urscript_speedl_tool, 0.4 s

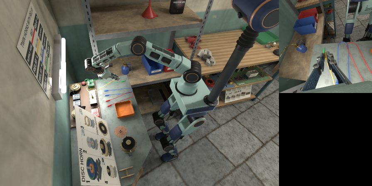R -148 922 936, 52 76 38, 52 7 -85, 11. Base. Camera 1017, 3 76 65, 100 -4 0

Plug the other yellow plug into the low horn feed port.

speedl(in_tool([-0.072, -0.013, -0.210, 0.19, -0.78, 0.44]), a=5)
rq_move(255)
set_base([0.000, 0.000, 0.000])
